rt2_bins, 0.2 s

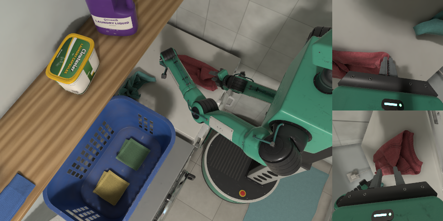R 441 -168 92, 72 -28 -64, -60 21 -77, 34. L 678 -114 40, 4 -18 -98, 100 -1 4, 3. Base. Camera 293 577 1403, 19 -31 -93, -87 -49 -2

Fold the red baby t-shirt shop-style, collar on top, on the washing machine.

0 125 130 114 125 118 123 177 128 128 128 128 128 128 255 128 128 128
